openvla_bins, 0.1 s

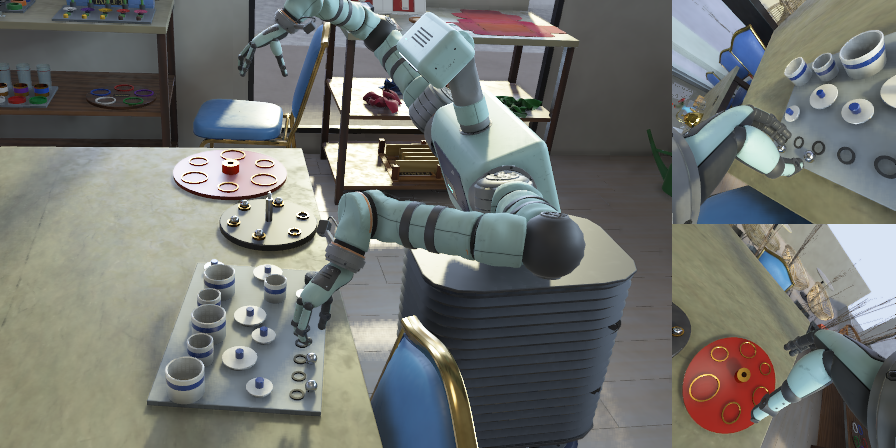R -171 -360 1666, -7 88 48, -99 2 -17, 81, tips 13 -10 103, 18 89 104, 3 90 105. L -37 170 1127, -7 87 48, 60 -35 72, 31, tips 12 -17 104, 18 -61 105, 4 -62 105. Base. Camera 765, 7 -88 -48

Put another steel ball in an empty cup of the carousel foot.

128 128 128 128 128 128 255 128 128 128 128 128 128 128 128 128 128 131 130 128 128 128 99 128 128 128 128 128 128 128 128 128 128 128 128
